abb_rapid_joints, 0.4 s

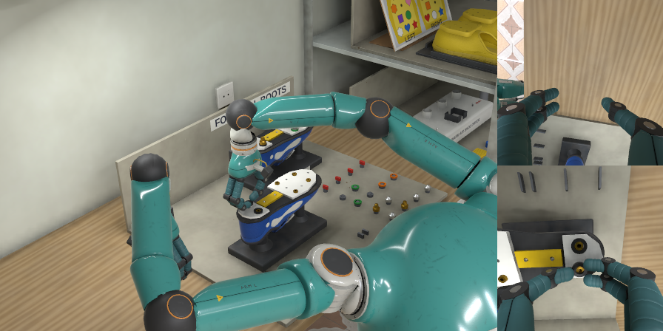R joints 153 10 -94 47 -54 93 141, 482 180 161, 0 -1 -100, -28 96 -1, 12, tips 0 -17 130, 12 13 131, -12 11 131. L joints 141 122 -83 114 -68 112 49, 349 458 177, 0 -1 -100, 91 41 0, 62, tips 0 40 145, 12 -39 146, -12 -39 147. Torso joints 333. Base. Camera -741 850 1076, 76 -42 -50, -51 -86 -5
T_ROB_R: MoveAbsJ [153.1,10.1,-94.0,47.2,-53.5,93.0,140.9], vmax, fine, tool0;
T_ROB_R: g_MoveTo 11.5;
T_ROB_R: Set_thumb [0.0,-16.7,129.7];
T_ROB_R: Set_index [11.5,12.5,130.5];
T_ROB_R: Set_middle [-11.5,11.4,130.8];
T_ROB_L: MoveAbsJ [141.4,122.5,-82.9,113.7,-67.8,112.0,49.0], vmax, fine, tool0;
T_ROB_L: g_MoveTo 62.3;
T_ROB_L: Set_thumb [0.0,40.4,145.1];
T_ROB_L: Set_index [11.5,-39.1,146.4];
T_ROB_L: Set_middle [-11.5,-38.9,146.6];
Set_torso [333.1];
Set_base [0.0,0.0,0.0];

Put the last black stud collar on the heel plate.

T_ROB_R: MoveAbsJ [152.6,9.0,-94.2,44.7,-53.8,93.5,139.7], vmax, fine, tool0;
T_ROB_R: g_MoveTo 0.0;
T_ROB_R: Set_thumb [0.0,-11.9,126.7];
T_ROB_R: Set_index [11.5,9.0,128.5];
T_ROB_R: Set_middle [-11.5,7.1,128.7];
T_ROB_L: g_MoveTo 62.8;
T_ROB_L: Set_thumb [0.0,40.6,145.1];
T_ROB_L: Set_index [11.5,-39.4,146.4];
T_ROB_L: Set_middle [-11.5,-39.3,146.6];
Set_base [0.2,-0.2,0.0];
